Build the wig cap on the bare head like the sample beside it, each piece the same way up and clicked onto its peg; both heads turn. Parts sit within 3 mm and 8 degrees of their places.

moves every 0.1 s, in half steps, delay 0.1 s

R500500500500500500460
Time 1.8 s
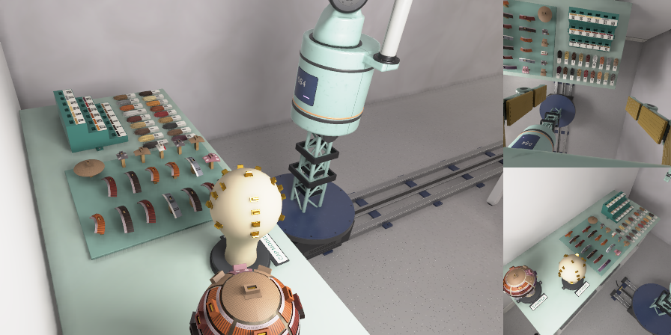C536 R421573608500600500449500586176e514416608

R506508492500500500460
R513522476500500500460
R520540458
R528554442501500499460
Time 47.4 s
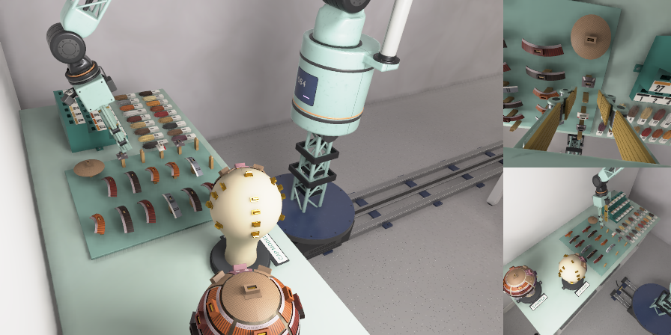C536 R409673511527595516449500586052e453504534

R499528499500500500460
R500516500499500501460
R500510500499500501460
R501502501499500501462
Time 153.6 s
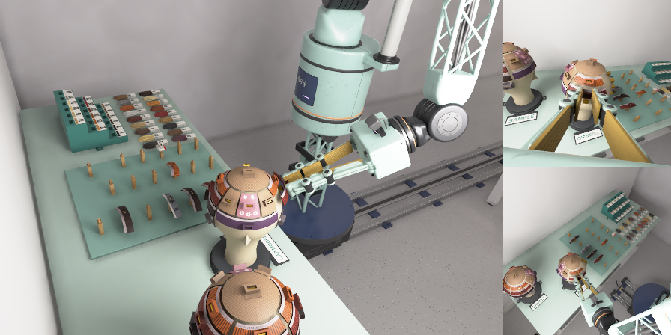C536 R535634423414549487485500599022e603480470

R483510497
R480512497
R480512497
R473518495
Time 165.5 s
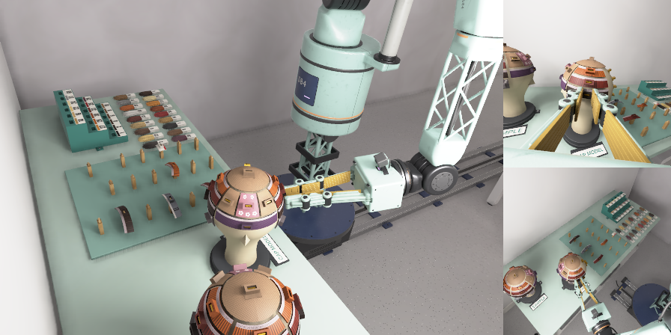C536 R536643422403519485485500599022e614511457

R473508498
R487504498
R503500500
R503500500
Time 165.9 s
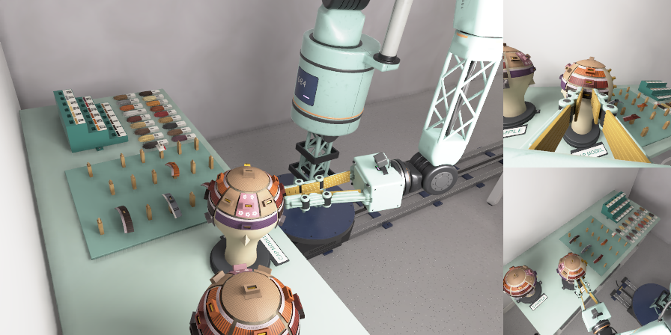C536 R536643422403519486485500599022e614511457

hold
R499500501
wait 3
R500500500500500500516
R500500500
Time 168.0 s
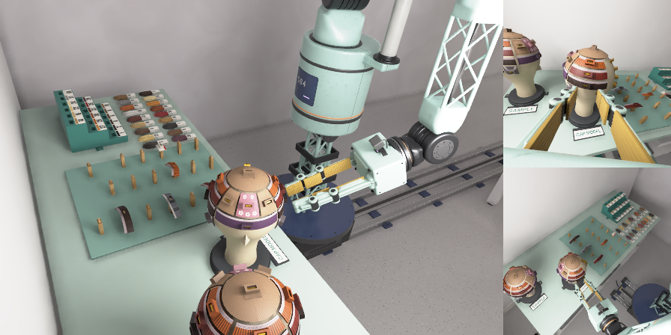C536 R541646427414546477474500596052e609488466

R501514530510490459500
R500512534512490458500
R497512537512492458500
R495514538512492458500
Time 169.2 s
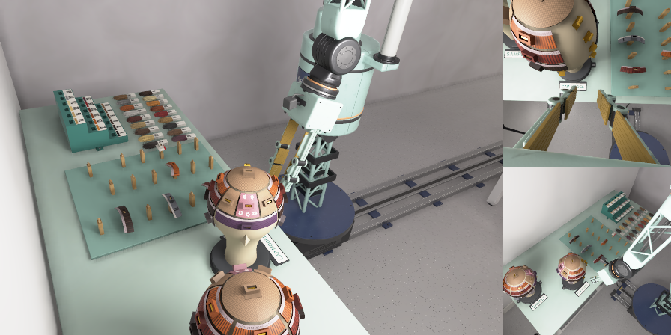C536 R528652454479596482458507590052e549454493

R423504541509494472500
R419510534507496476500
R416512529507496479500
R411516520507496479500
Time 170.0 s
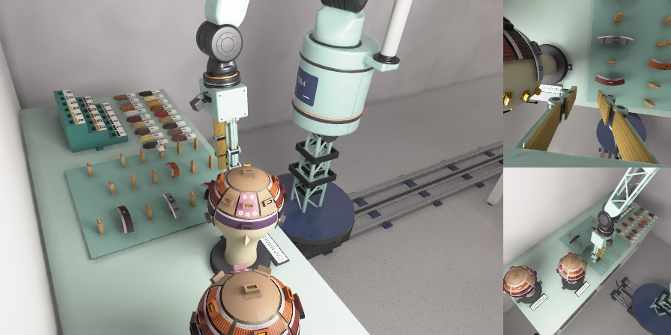C536 R490657464514599495454511588052e504466506

R391532489513496490500
R396536484516494490500
R401540482518494493500
R421544485517494495500
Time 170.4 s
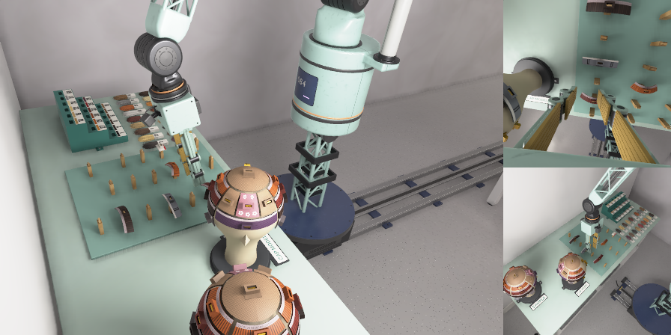C536 R467663462525597507451506587052e488485503

R452542488513496499500
R479534493507498502500
R496518496
hold
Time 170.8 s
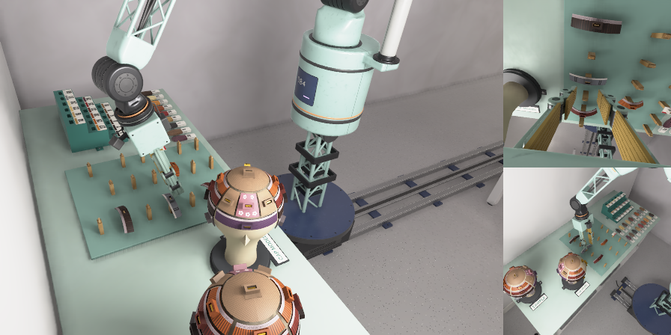C536 R457671460528595517449500586052e483498499

hold
hold
hold
hold
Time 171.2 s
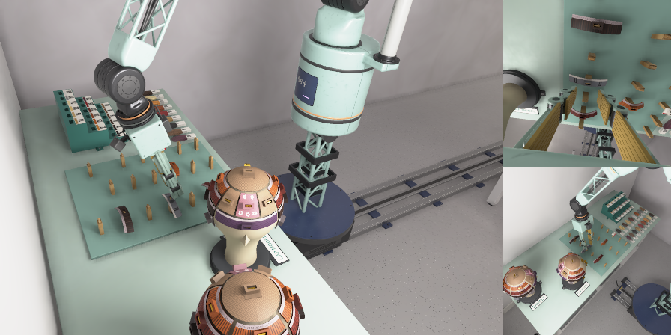C536 R458671460527595516449500586052e484497499

R501500499
hold
R501500499
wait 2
R499518499
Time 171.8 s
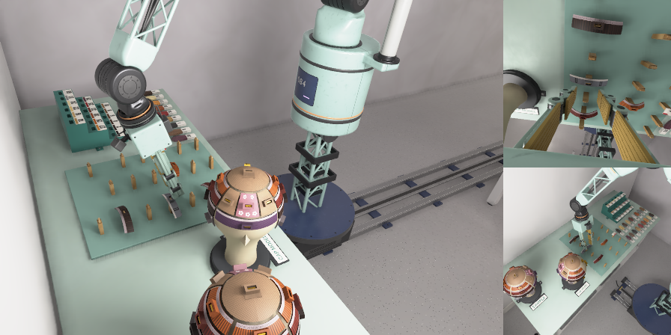C536 R458671460526595516449500586052e484497499

R499534499
R499538499
R500526500500500500460
R500516503500500500460
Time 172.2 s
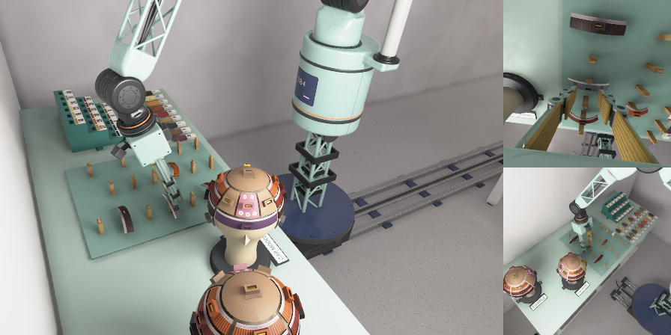C536 R458677459527595516449500586051e483502497

R500512500499500501460
R500502500499500501461
R500500500
hold
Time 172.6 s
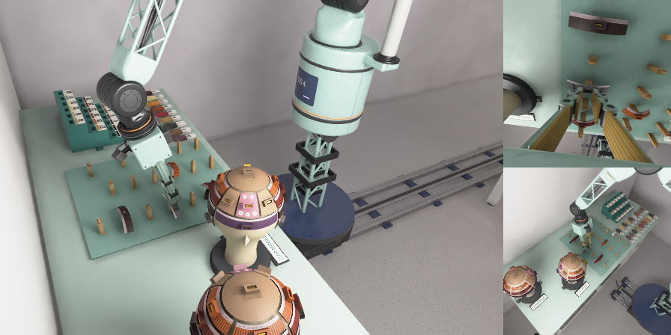C536 R458679460526595516449500586022e482503497

R500500500
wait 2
R500476500
R503452500499500501500
R518438502491504508500
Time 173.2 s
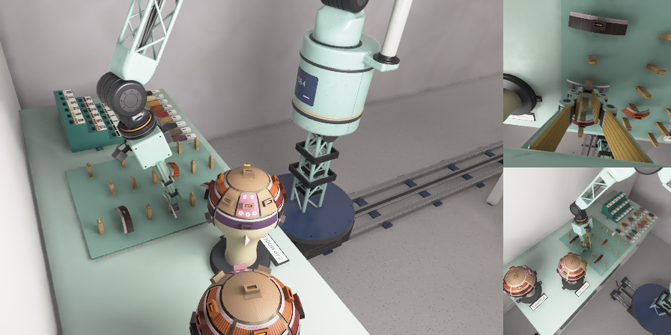C536 R458676460526595515449500586022e484498499

R538446502483508514500
R565454504478508521500
R583460505477508525500
R602468507477508528500
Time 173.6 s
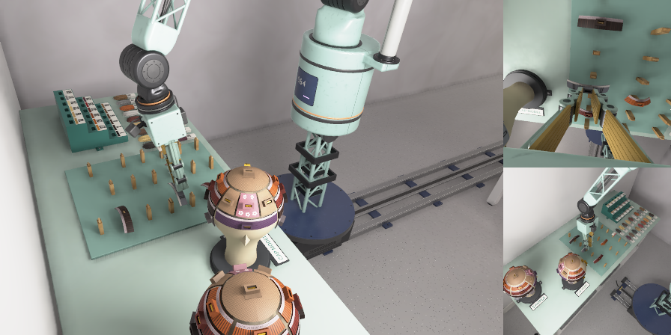C536 R468665460514599501453506588022e496476504

R606474506480506528500
R593486504487504524500
R576496498493502518500
R567502497493500515500
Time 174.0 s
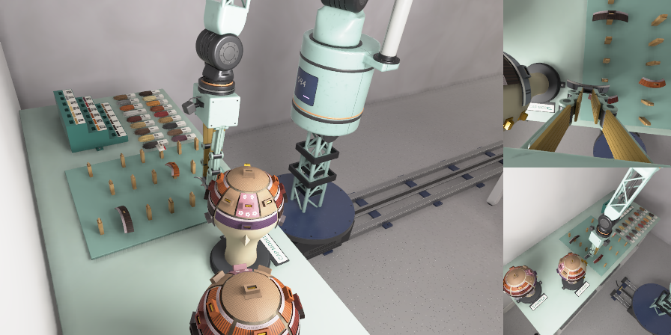C536 R489660462493599487456509589022e515464500

R572506494493498518500
R581508491493498524500
R586516491494496528500
R584516486493496530500
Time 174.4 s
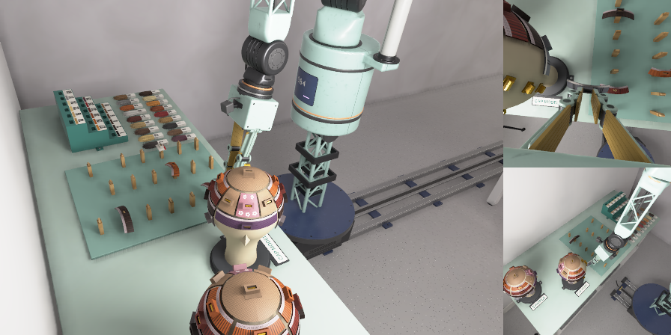C536 R504662460478596480453508588022e533465490

R578516480493496530500
R577516476491494528500
R573510471490492530500
R570504468487492532500
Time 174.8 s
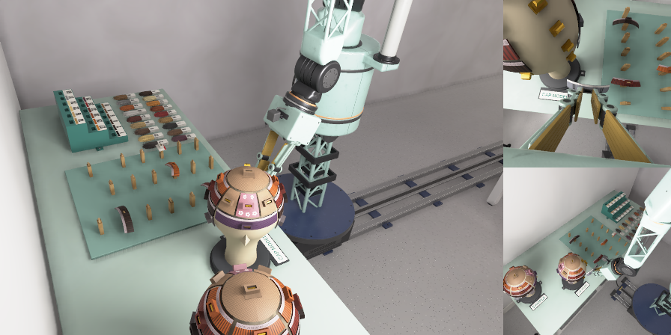C536 R521665456460588473449503586022e558474475

R564498466483494534500
R557492464480494536500
R547486468480494536500
R539482471477494536500
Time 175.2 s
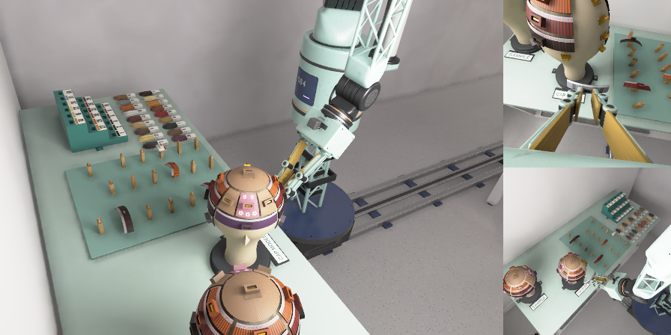C536 R534664449443572461444500583022e585487464

R527480474477496536500
R517478475475498538500
R510478479474498536500
R506480483474498536500
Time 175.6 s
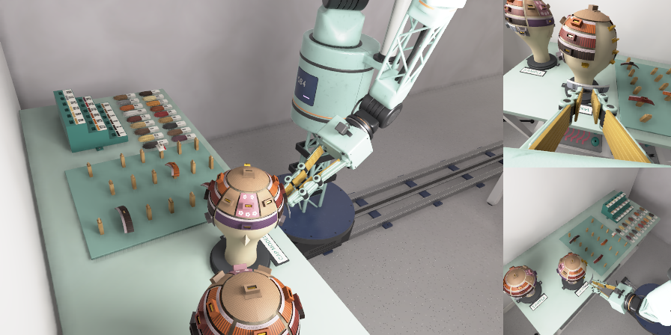C536 R539659444429550450442499581022e604504458

R503482486473500535500
R496486487474500534500
R485490484481500524500
R476496481490500513500
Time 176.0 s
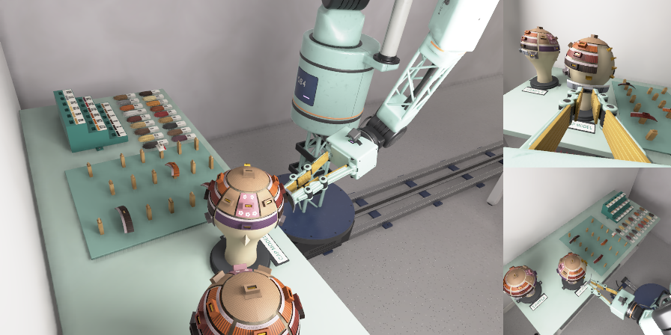C536 R540655441421524443442500581022e612523453

R480498488
hold
hold
hold
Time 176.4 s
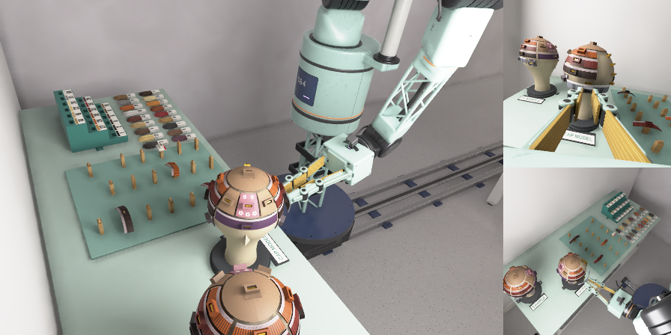C536 R537654439420520443442500581022e609525452

R499502499
hold
R499502499
hold
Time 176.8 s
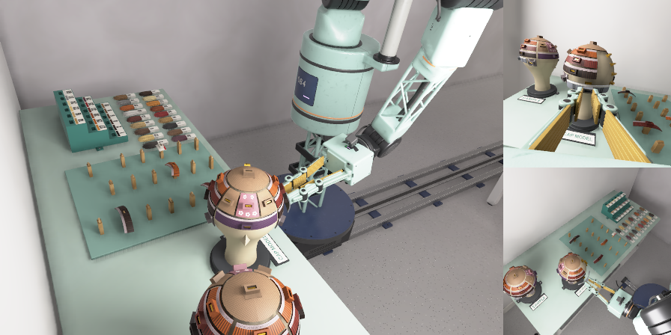C536 R536654439420520443442500581022e609525452

hold
hold
R493498496
R486496491
R483496488
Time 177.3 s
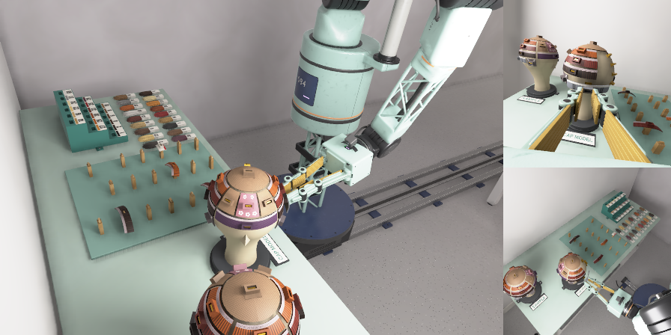C536 R535654438420520443442500581022e607524452

R486498488
R483498488
R482498487
R476500484
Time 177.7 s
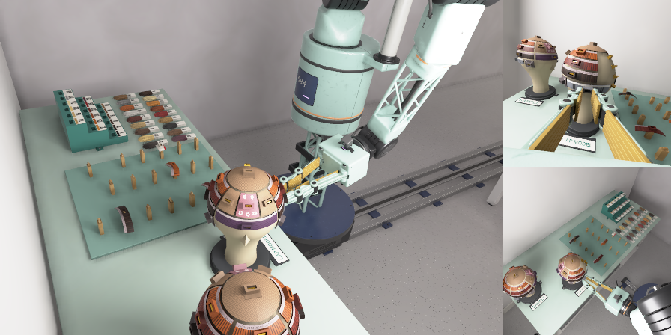C536 R532653435420520443442500581022e603523452

R478502483
R476502481499500501500
hold
hold
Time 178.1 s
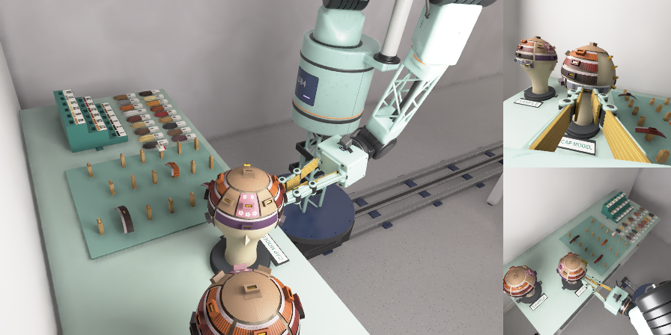C536 R532653435420518443442500581022e603524452

R492502491
R501502499
R501502501
R500502503
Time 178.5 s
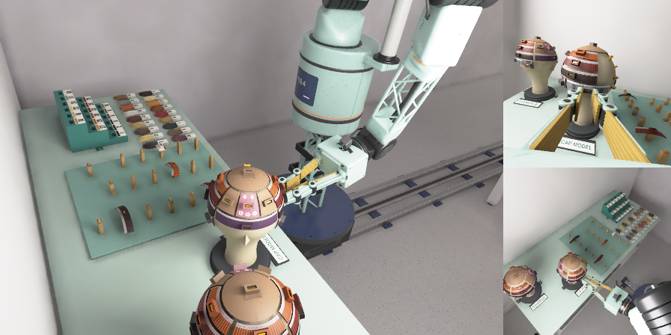C536 R532653435420519443442500581022e603524452

R499502501
hold
R500502500501500499516
R500502500
R499502499
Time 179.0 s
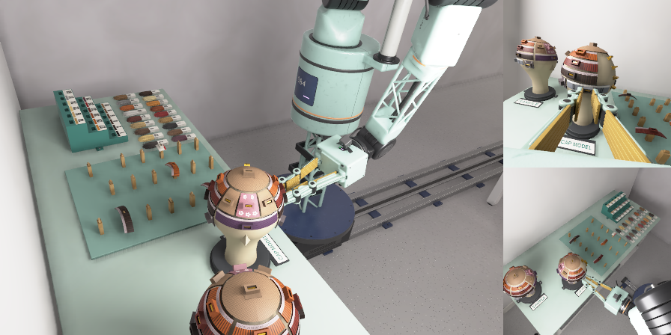C536 R532653435420519442441500581022e603524452

hold
hold
hold
hold
